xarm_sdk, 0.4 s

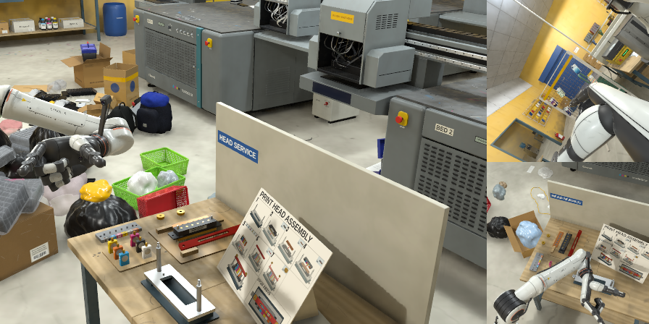R 410 -360 548, -7 -99 7, -100 7 -3, 97, tips 21 -16 175, 22 143 178, 9 62 105, -14 57 94, -30 55 86. Base. Camera 365 -1578 1055, 33 86 -39, 94 -35 3
arm.set_servo_cartesian([410.1, -360.2, 548.2, -23.7, -85.7, 109.6])
arm.set_gripper_position(604)
arm.move_thumb(21.4, -15.7, 175.2)
arm.move_index(21.9, 143.2, 177.9)
arm.move_middle(8.5, 61.7, 105.3)
arm.move_ring(-14.2, 56.7, 94.4)
arm.move_little(-30.3, 55.5, 85.7)
base.move(0.0, 0.0, 0.0)

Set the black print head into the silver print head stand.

arm.set_servo_cartesian([412.6, -362.4, 546.8, -23.1, -85.8, 108.9])
arm.move_thumb(21.2, -15.5, 175.3)
arm.move_index(21.8, 148.4, 175.9)
arm.move_middle(8.6, 61.7, 105.1)
arm.move_ring(-14.3, 56.8, 94.4)
arm.move_little(-29.9, 55.4, 85.2)
base.move(62.9, -58.1, 0.0)
